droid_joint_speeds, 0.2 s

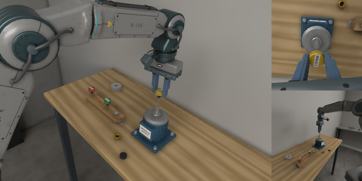R joints 69 24 5 74 -2 80 -19, 287 -500 1072, 2 -2 -100, 71 70 0, 28. Torso joints 429. Base. Camera -243 -315 1437, 82 -16 -55, -15 -99 5

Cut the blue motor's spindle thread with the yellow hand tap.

[0.25, 0.00, 0.34, 0.02, -0.13, -0.02, -2.11, 1.00, 0.000, 0.000, 0.000, 0.00]
